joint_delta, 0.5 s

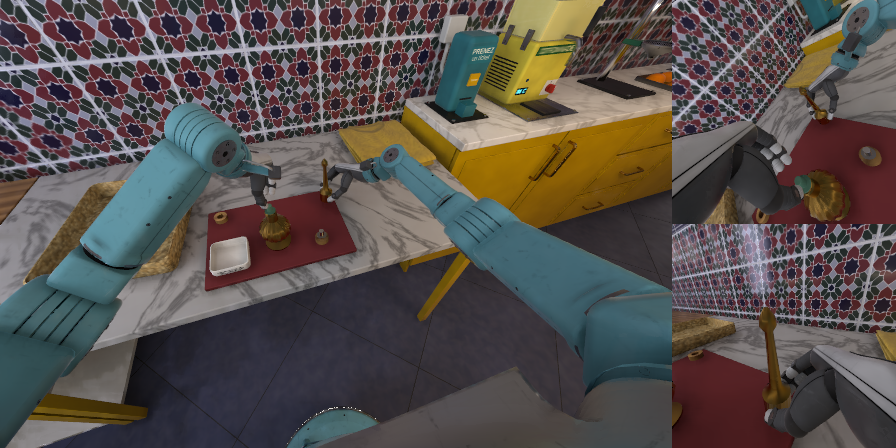R joints 62 20 -35 41 88 -53 -8, 678 -160 855, -11 68 -72, 98 17 2, 29, tips 15 24 124, 20 69 125, 3 68 125. L joints 69 8 -50 89 32 -90 35, 580 5 971, 0 0 -100, -94 34 0, 31, tips 15 -24 124, 21 -70 125, 4 -70 125. Torso joints 275. Base. Camera 156 -23 1328, 63 -20 -75, -30 -95 0

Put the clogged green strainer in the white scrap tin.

R500501500501500500501485t503534487i499476492m502487496 L476504490497485525500494t501496500i500503500m500502500 B500500500
